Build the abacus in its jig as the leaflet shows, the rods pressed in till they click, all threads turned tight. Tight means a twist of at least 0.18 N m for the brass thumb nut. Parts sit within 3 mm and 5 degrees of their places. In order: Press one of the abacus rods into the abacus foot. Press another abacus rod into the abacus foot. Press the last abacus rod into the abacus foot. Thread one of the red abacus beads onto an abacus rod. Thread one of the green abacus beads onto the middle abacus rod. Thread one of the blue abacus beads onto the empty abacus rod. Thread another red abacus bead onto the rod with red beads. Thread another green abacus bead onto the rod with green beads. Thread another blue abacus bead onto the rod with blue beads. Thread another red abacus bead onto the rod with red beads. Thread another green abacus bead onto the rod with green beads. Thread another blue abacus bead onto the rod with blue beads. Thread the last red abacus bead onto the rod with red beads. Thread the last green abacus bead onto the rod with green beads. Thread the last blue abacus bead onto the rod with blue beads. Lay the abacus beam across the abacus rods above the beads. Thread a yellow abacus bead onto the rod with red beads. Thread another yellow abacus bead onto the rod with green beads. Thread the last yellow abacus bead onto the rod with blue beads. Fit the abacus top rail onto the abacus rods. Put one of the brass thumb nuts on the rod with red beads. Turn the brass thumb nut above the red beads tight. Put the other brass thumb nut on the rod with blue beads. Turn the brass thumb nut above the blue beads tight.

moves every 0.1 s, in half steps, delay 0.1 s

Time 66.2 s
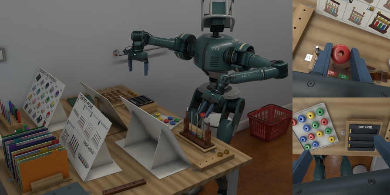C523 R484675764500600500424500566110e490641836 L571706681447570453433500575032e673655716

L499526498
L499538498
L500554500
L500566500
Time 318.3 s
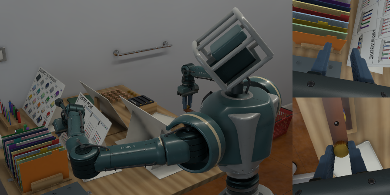C523 R553707710500600500415500448025e602644654 L413680584462571560585500553035e455645479

R500500500500562500500
hold
hold
hold
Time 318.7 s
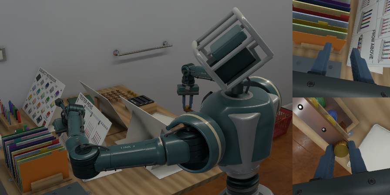C523 R553707710500600500400500492025e602644654 L413680584462571560585500553035e455645479

R500500500499514498500
R500500500499530498500
R500500500500538500500
R500500500500536500500
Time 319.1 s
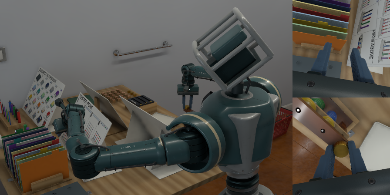C523 R553707710500600500400500502025e602644654 L413680584462571560585500553035e455645479

R500500500500536500500
R500500500500536500500
R500500500499536498500
R500500500499536498500
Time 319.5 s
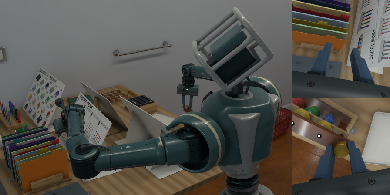C523 R553707710500600500404500528025e602644654 L413680584462571560585500553035e455645479

R500500500500538500500
R500500500500538500500
R500500500499536498500
R500500500499536498500
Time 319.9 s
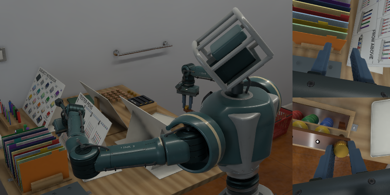C523 R553707710500600500415500553025e602644654 L413680584462571560585500553035e455645479

R500500500499536498500
R500500500500536500500
R500500500500538500500
R500500500499536498500
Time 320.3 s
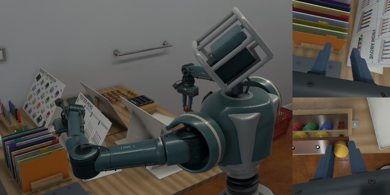C523 R553707710500600500433500574025e602644654 L413680584462571560585500553035e455645479

R500500500500488500500
hold
hold
hold
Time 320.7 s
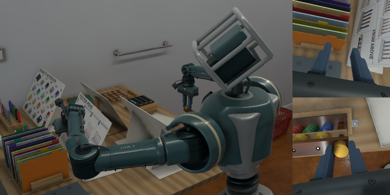C523 R553707710500600500432500574025e602644654 L413680584462571560585500553035e455645479

hold
R500502500500508500500
R500506500500518500500
R500506500500524500500
R500506500500526500500
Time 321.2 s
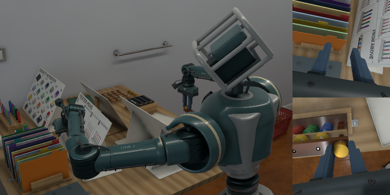C523 R553707710500600500436500577025e602644654 L413680584462571560585500553035e455645479

R500506500500526500500
R500506500500524500500
R500506500500516500500
hold
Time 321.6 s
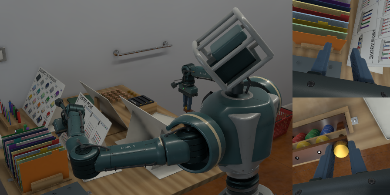C523 R553707710499600500450499587025e602644654 L413680584462571560585500553035e455645479

hold
R500500500500500500500
hold
hold
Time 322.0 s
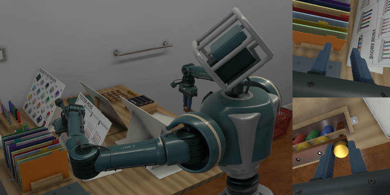C523 R553707710499600501452499588025e603644654 L413680584462571560585500553035e455645479

hold
R500500500500500500513
hold
hold
hold
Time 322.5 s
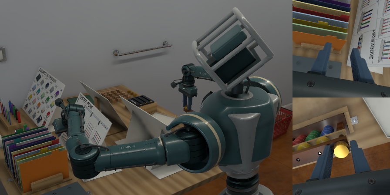C523 R553707710499600501452499588036e603644654 L413680584462571560585500553035e455645479

hold
R500486500499502498500
R502466499
R509440488
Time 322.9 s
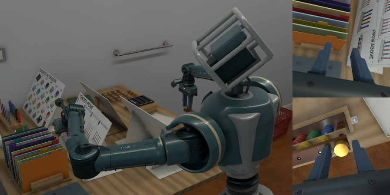C523 R553704710500600500453500588038e603643654 L413680584462571560585500553035e455645479

R520424473
R532422454
R543430437498500501522
R549440429
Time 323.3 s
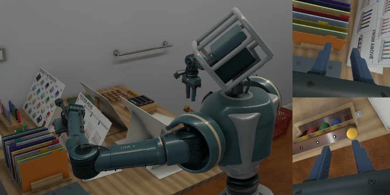C523 R558690704500600501453499588038e612639654 L413680584463571560585500553035e455645479

R549448429
R541458438500500500500
R533468452
R519482472
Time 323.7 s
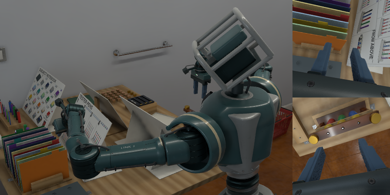C523 R568679689499600501453499588060e631636649 L413680584463571560585500553035e455645479

R507494489497500499500
hold
hold
hold
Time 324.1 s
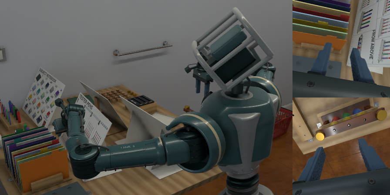C523 R569679688500600500453500588060e632636649 L413680584462571560585500553035e455645479

hold
hold
hold
hold
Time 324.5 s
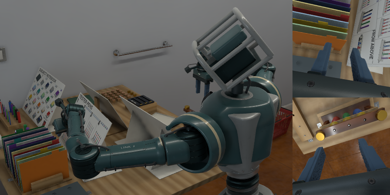C523 R569679688500600500453500588060e632636649 L413680584462571560585500553035e455645479

hold
hold
hold
hold
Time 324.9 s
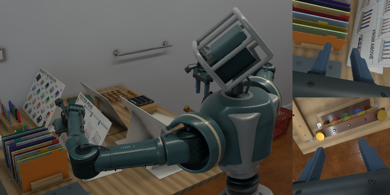C523 R569679688500600500453500588060e632636649 L413680584462571560585500553035e455645479

done
